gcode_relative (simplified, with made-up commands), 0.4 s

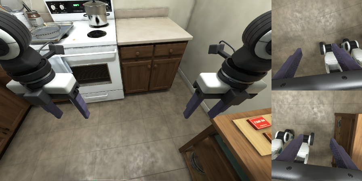R 323 -220 212, 0 0 -100, 0 -100 0, 76. L 324 221 210, 0 1 -100, 0 -100 -1, 86. Base. Head 0 49. Camera 148 1 536, 66 0 -75, 0 -100 0

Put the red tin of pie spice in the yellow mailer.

T1 G91 G1 X-0.7 Y-0.8 Z-0.6
M100 (base) 57.1 -6.6 -12.4
